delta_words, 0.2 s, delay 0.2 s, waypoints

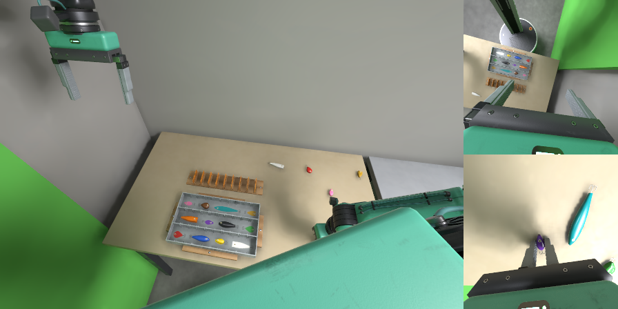R 332 794 241, 0 100 1, 100 0 2, 17. L -282 268 385, -5 96 -28, -100 -3 9, 110. Base. Head -19 50. Camera 1648, 0 77 63, 100 0 0

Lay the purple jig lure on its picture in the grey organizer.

R up 12 tipaway 0 close 2 L right 0 B500500500
